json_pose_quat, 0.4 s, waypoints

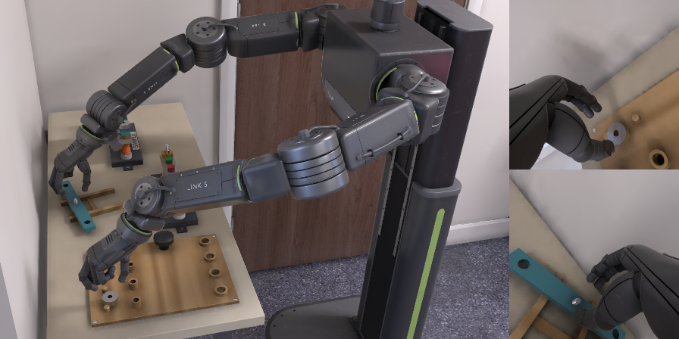R 716 -100 51, 0 0 -100, 96 26 0, 35, tips 13 16 105, 19 63 105, 5 63 105, -8 34 55, -18 33 50. L 664 229 58, 0 0 -100, -100 -9 0, 38, tips 12 -14 104, 20 -64 106, 6 -65 105, -8 -33 55, -18 -33 49. Base. Camera 666 1125 856, -25 -81 -53, -96 27 4
{"right": {"position": [0.716, -0.100, 0.051], "rotation": [0.000, -0.607, -0.795, -0.001], "gripper": 0.035, "thumb": [0.013, 0.016, 0.105], "index": [0.019, 0.063, 0.105], "middle": [0.005, 0.063, 0.105], "ring": [-0.008, 0.034, 0.055], "little": [-0.018, 0.033, 0.050]}, "left": {"position": [0.664, 0.229, 0.058], "rotation": [0.002, -0.740, 0.673, 0.001], "gripper": 0.038, "thumb": [0.012, -0.014, 0.104], "index": [0.020, -0.064, 0.106], "middle": [0.006, -0.065, 0.105], "ring": [-0.008, -0.033, 0.055], "little": [-0.018, -0.033, 0.049]}, "base": [0.000, 0.000, 0.000]}

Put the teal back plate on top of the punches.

{"right": {"position": [0.716, -0.100, 0.014], "gripper": 0.026, "thumb": [0.013, 0.021, 0.105], "index": [0.019, 0.059, 0.105], "middle": [0.005, 0.059, 0.105]}, "left": {"gripper": 0.037, "middle": [0.006, -0.064, 0.105], "ring": [-0.008, -0.034, 0.055]}}
